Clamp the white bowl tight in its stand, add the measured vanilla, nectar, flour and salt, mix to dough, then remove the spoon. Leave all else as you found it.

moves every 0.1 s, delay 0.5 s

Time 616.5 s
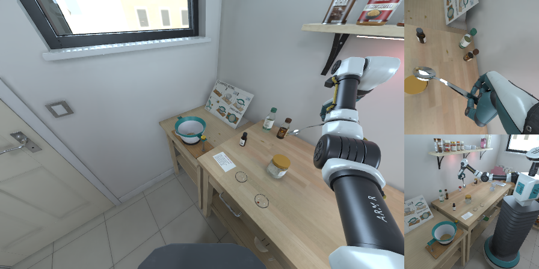C542 R632589366505592460517539591004t517533607i518559608m507544565r490542557l478541552e584567305 E500541

R516506480499520498500
R515507480499520498500
R515507480499520498500
R515506480500520498500
R515506479500520497500
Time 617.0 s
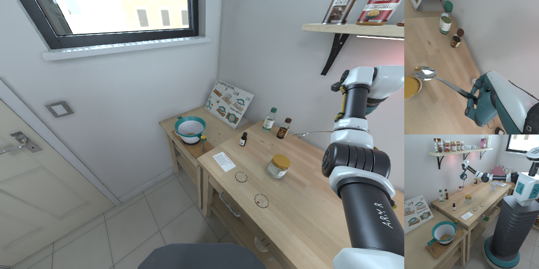C542 R640593357490590458547541578004t517532607i518559608m507544565r490542557l478541552e589571301 E500541

R515506479500520496500
R515506479500519496500
R515507478500519496500t500504497
R515507478501519496500
R514506478501519496500
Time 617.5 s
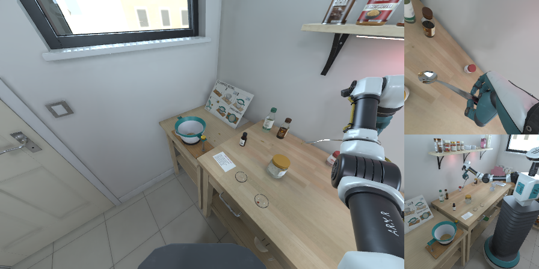C542 R648597348479590463572540556005t517532608i518559608m507544565r490542557l478541552e594576296 E500541

R514506478501520495500
R514506478501520494500
R514506478502519494500
R514506478502518494500
R514507477502519494500
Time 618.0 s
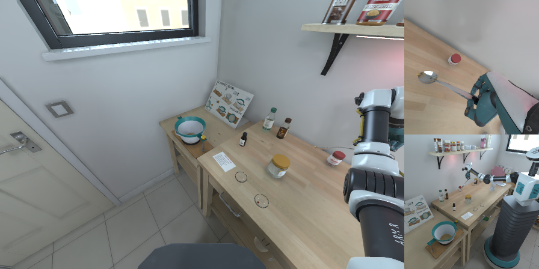C542 R657602338473592472590534528005t517532608i518559608m507544565r490542557l478541552e600581289 E500541

R514508478502519493500
R514510477502519493500
R513513478502518493500
R513518477502518493500
R513522477502518492500
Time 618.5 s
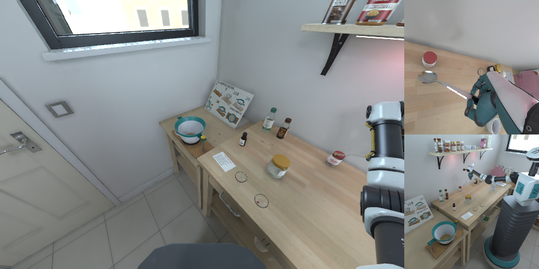C542 R665606328475595483597525496005t517532608i518559608m507544565r490542557l478541552e606585279 E500541

R513528477502519491500
R512533478503518491500
R512538478503518491500
R511540478503517490500
R508541482502514492500
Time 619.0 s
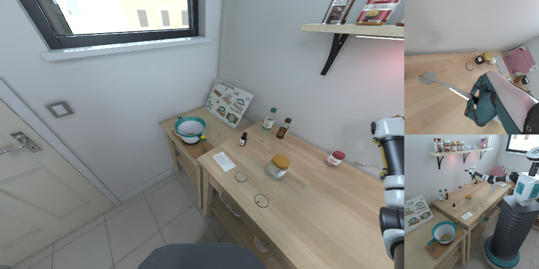C542 R673614319483598494593514466005t517532608i518559608m507544565r490542557l478541552e611588268 E500541

R505540486502510494500
R502535493501505496500
R500531497
R499529499
R498528499500500500500
